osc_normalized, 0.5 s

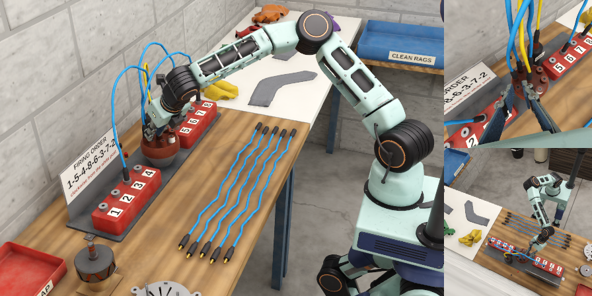R 707 42 151, 53 -30 -80, -44 -90 4, 23. Base. Camera 52 1094 924, 32 -76 -56, -93 -38 -2

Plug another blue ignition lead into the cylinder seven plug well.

[-0.262, -0.240, 0.018, -0.201, 0.341, 0.359, 0.67, 0.000, 0.000, 0.000]
